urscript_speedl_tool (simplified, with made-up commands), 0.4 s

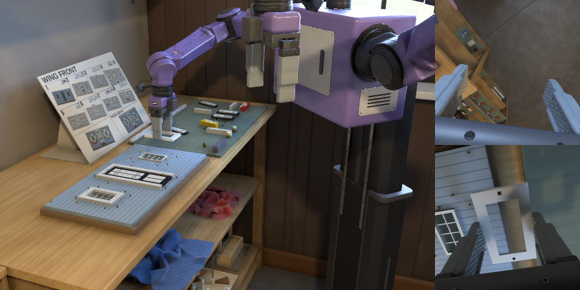R -179 524 1425, -4 100 -2, 36 3 93, 59. L 85 204 770, 0 100 0, 39 0 -92, 94. Base. Camera 600, 0 37 93, 100 1 0

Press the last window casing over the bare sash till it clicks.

right: speedl(in_tool([-0.029, -0.169, 0.035, 0.02, 0.02, 0.00]), a=5)
right: rq_move(122)
left: speedl(in_tool([0.000, 0.000, 0.000, 0.00, 0.00, 0.00]), a=5)
left: rq_move(0)
set_base([0.000, 0.000, 0.000])
